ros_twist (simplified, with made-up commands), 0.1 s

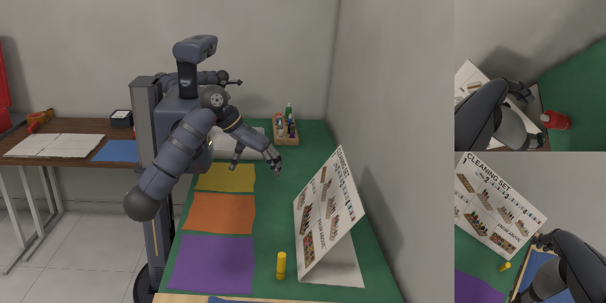R 299 -419 356, 0 0 -100, 100 0 0, 96, tips 15 -12 123, 21 106 124, 4 106 125, -13 107 122, -28 104 102. L 82 668 138, -13 -4 -99, 26 -97 0, 56, tips 15 -11 125, 24 -82 125, 6 -82 125, -10 -40 66, -21 -39 60. Base. Camera 299 -1293 842, -7 89 -45, 100 8 -1

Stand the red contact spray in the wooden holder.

right_twist: {linear: {x: 0.000, y: 0.000, z: 0.000}, angular: {x: 0.00, y: 0.00, z: 0.00}}
right_gripper: {position: 0.096}
right_thumb: {thumb_x: 0.000, thumb_y: 0.000, thumb_z: 0.000}
right_index: {index_x: 0.000, index_y: 0.000, index_z: 0.000}
right_middle: {middle_x: 0.000, middle_y: 0.000, middle_z: 0.000}
right_ring: {ring_x: 0.000, ring_y: 0.000, ring_z: 0.000}
right_little: {little_x: 0.000, little_y: 0.000, little_z: 0.000}
left_twist: {linear: {x: 0.000, y: 0.000, z: -0.010}, angular: {x: 0.00, y: 0.00, z: 0.00}}
left_gripper: {position: 0.056}
left_thumb: {thumb_x: 0.000, thumb_y: 0.000, thumb_z: 0.000}
left_index: {index_x: 0.000, index_y: 0.000, index_z: 0.000}
left_middle: {middle_x: 0.000, middle_y: 0.000, middle_z: 0.000}
left_ring: {ring_x: 0.000, ring_y: 0.000, ring_z: 0.000}
left_little: {little_x: 0.000, little_y: 0.000, little_z: 0.000}
cmd_vel: {linear: {x: 0.000, y: 0.000}, angular: {z: 0.00}}
